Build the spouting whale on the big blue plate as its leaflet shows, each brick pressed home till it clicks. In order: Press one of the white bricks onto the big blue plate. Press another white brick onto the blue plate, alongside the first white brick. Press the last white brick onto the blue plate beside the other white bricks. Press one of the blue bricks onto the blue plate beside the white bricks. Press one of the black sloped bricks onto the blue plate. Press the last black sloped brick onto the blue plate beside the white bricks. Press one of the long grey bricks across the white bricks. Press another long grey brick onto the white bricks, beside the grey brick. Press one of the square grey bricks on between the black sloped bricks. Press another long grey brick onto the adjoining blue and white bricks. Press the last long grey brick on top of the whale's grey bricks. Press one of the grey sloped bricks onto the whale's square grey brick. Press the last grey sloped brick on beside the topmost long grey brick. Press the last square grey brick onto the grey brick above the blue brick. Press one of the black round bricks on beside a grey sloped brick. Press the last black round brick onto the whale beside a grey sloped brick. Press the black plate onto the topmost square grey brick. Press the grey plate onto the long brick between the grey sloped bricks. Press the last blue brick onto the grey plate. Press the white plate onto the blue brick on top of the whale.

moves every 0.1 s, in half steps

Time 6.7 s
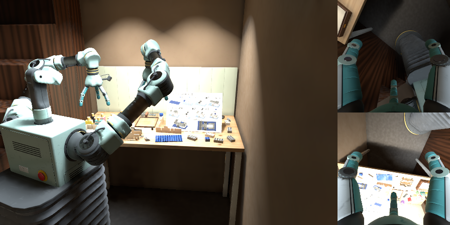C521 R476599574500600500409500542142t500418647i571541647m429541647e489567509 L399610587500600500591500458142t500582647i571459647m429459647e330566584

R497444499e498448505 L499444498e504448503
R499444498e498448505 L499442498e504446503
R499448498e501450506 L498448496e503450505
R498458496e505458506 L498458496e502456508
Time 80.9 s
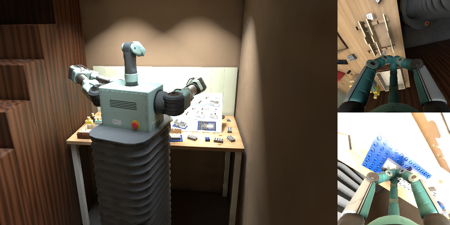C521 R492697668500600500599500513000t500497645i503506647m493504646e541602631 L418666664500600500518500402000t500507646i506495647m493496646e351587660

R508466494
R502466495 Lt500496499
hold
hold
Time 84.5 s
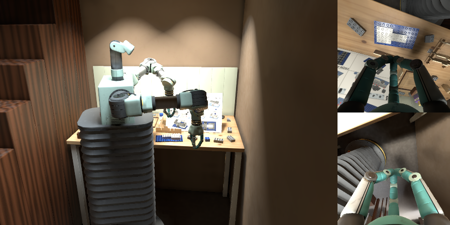C521 R538693610500600500561500420000t500493646i505505647m492505647e531599549 L498665673500600500423500436000t500507646i506495647m493495646e461587730

Lt500496498
hold
hold
L489474513500498500500t500497499
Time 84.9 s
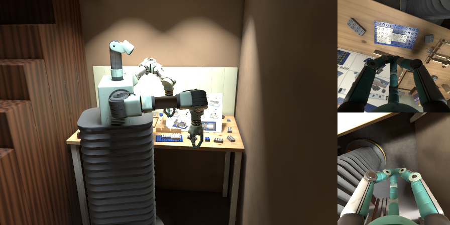C521 R538693610500600500561500421000t500493646i505505647m492505647e531599549 L498665673500600500423500436000t500507646i506495647m493495646e461587730

L475456531500494500500t500504500i502499499m498499499
L448462570499482498500t500518501i514491501m487493501
L425486602497468499500t500527500i522487500m480489500
L407512629497454499500m482490501
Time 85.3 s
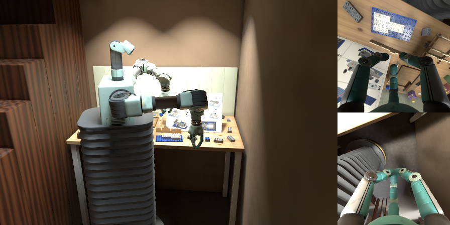C521 R538693610500600500561500421000t500493646i505505647m492505647e531599549 L490661685501600499431500428035t500528647i521487647m480488647e446589735

L399526640497444499500
L398532643497434499500t500503500
L398534643497428499500
L401532644497422499500i501500500
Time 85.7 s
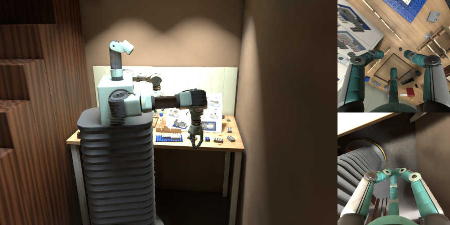C521 R538693610500600500561500421000t500493646i505505647m492505647e531599549 L474666708503600496461498408050t500534647i529482647m472484647e411609737

Rm505499498 L403532647499420498500t500499500i500501500
L411528654498416496500
L426528662500416496500t500499500e415538458
L451524670500416496500e461526477
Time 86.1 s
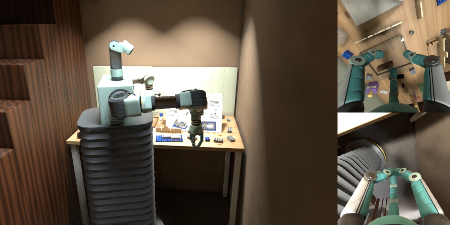C521 R538693610500600500561500420000t500493646i505505647m492505647e531599549 L461671733507600496506496400050t500533647i529483647m472484647e389620729

L479520673501416497500e506518499
L519514671501420497500e552502522
L554510664503422496500e587486538
L580514654503430496500e613458547
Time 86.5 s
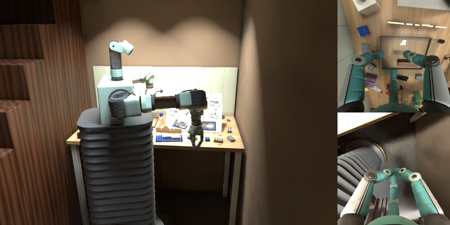C521 R538693610500600500561500421000t500493646i505505647m492505647e531599549 L464675760510600498548494413050t500533647i529483647m472484647e393622730

L593524643504436495500e631420552
L582546619504446495500e632404546
L566566592505454497500
L541572558505468497500
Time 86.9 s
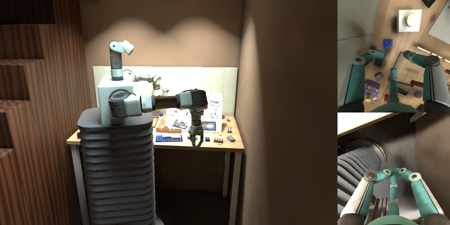C521 R538693610500600500561500421000t500493646i505505647m492505647e531599549 L476682778510599501570493429050t500533647i529483647m472484647e412610737

L523562531
L509542513505492497500
L504522503
hold
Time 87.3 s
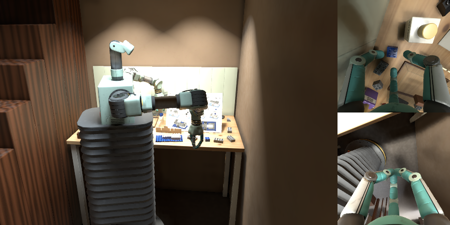C521 R538693610500600500561500421000t500493646i505505647m492505647e531599549 L479691782511599504575494435049t500533647i528483647m472484647e420606739

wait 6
L496494497
hold
hold
L489504497500496500500
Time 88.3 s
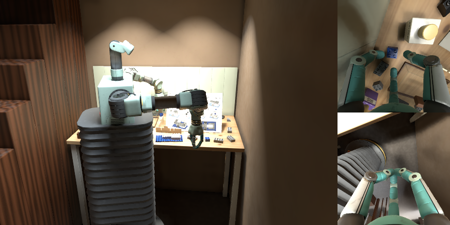C521 R538693610500600500561500421000t500493646i505505647m492505647e531599549 L479692782511599504575494434049t500533647i528484647m472484647e421606739

L485514497499494498500
L480528497497492499500i501499500
L483536498497494499500
L487538498500496500500e525502501
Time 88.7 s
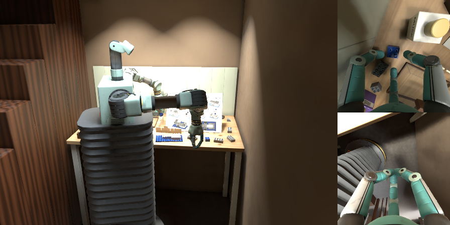C521 R538693610500600500561500421000t500493646i505505647m492505647e531599549 L477696782512599504578493437049t500533647i528484647m472484647e421606739

L491536496e527504500
L495528496e524506499
Re502502504 L498518496e521506501
L498508496e515506499
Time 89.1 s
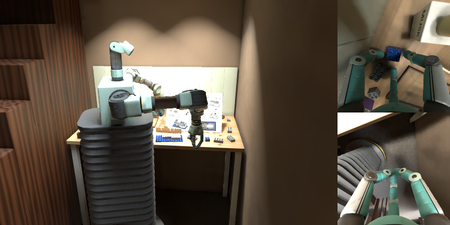C521 R538693610500600500561500421000t500493646i505505647m492505647e531599549 L476701782511599504578494438049t500533647i529483647m472484647e424607739

hold
hold
hold
hold
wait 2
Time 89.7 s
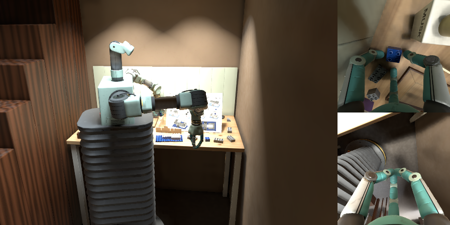C521 R538693610500600500561500421000t500493646i505505647m492505647e531599549 L476702782511599504578494438049t500533647i529483647m472484647e424607739

Lt500491500i492505500m508505500
Lt500488500i489506500m510506500
Lt500498499i497502499m503502499
L497496495t500496498i493504497m507504497
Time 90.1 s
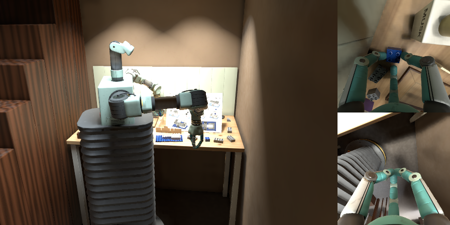C521 R538693610500600500561500421000t500493646i505505647m492505647e531599549 L476702782511599504578494438035t500527647i522486647m479488647e424607739

L497494495t500495498i494505497
L498490496i495504498
L498482496i497505499
L496474497
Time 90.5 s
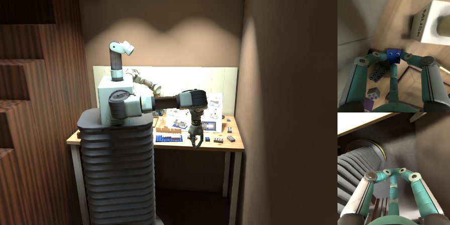C521 R538693610500600500561500421000t500493646i505505647m492505647e531599549 L476701782511599504578494438029t500525646i521486646m484491644e423607739

L496468497
L496464497i497506498
L498468496
hold
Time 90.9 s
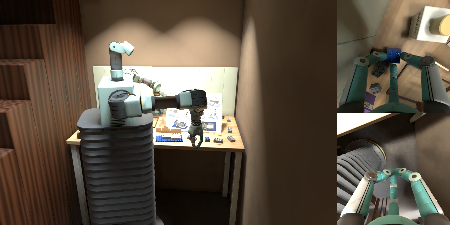C521 R538693610500600500561500421000t500493646i505505647m492505647e531599549 L476697782512599504578494438029t500525646i521486646m484491644e420607738

hold
hold
hold
L477474490
Re498502505 L451446483e431504493
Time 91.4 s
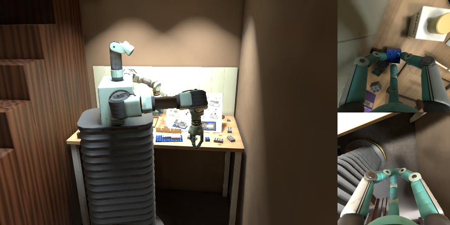C521 R538693610500600500561500421000t500493646i505505647m492505647e531599549 L475695782511599504578494438029t500525646i521486646m484491644e419608738

L422410475e391506485
L409384473i498507498
L412360474
L427346477
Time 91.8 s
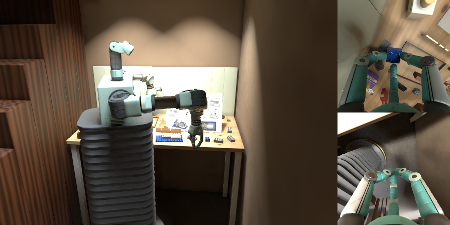C521 R538693610500600500561500421000t500493646i505505647m492505647e531599549 L461677778512599505578493438030t500525646i522487646m484491644e399608735

L458338472
L490344458e482474496
L524376420498500501500e496482500
L548416385e508492503
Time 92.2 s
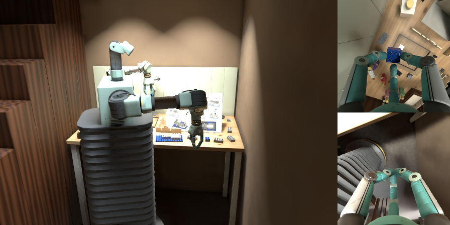C521 R538693610500600500561500420000t500493646i505505647m492505647e531599549 L460654770512599505578494438030t500525646i522488646m484491644e392604732

L562462355e513500504
L567492343e524504508
L570514340e538510512
L570526340e551508516
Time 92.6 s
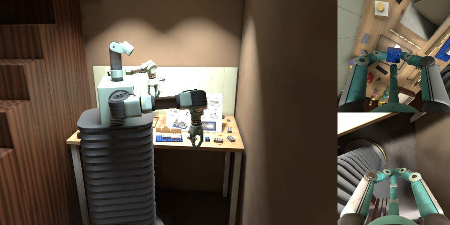C521 R538693610500600500561500421000t500493646i505505647m492505647e531599549 L471652746511599505578494438030t500525646i522488646m484491644e394605733

L568530341e569502520
L568532341e584496522
L568532341e601492522
L568532341
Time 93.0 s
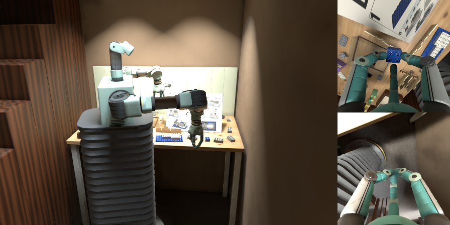C521 R538693610500600500561500421000t500493646i505505647m492505647e531599549 L483658720511599505578494438030t500525646i522488646m484491644e406605737

L566532342
L566532342
L566532342i496505498e678492495
L566532342e690496480
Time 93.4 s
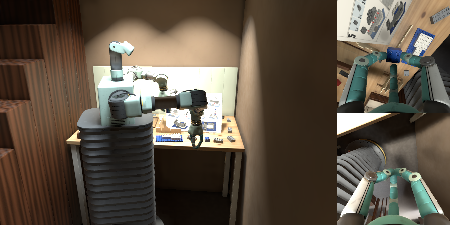C521 R538693610500600500561500421000t500493646i505505647m492505647e531599549 L494664695511599505578494438030t500525646i522487646m484491644e431603739

Rt500503499 L569532342e699502462
L566534342e700506443
L569534342e695512424
L566534344
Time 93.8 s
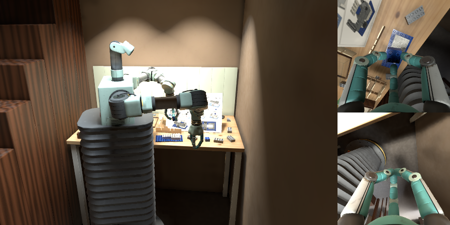C521 R538693610500600500561500421000t500493646i505505647m492505647e531599549 L505670670511599504578494438030t500525646i522487646m484491644e463604731

L560542359
L548550380
L533558420
L515558456
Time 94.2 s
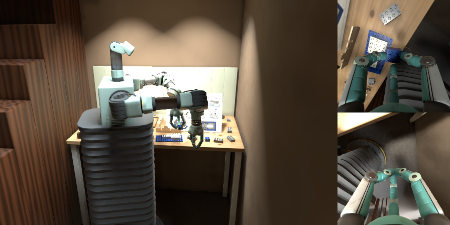C521 R538693610500600500561500421000t500493646i505505647m492505647e531599549 L514678652511599505578494438030t500525646i522487646m484491644e486609716

L504542482
hold
hold
hold
hold
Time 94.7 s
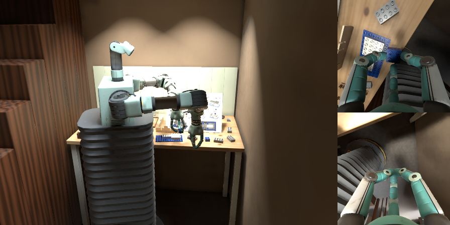C521 R538693610500600500561500421000t500493646i505505647m492505647e531599549 L514683650511599504578494438030t500525646i522487646m484491644e488613714

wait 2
L499498498
hold
L499500498
hold
L497498499
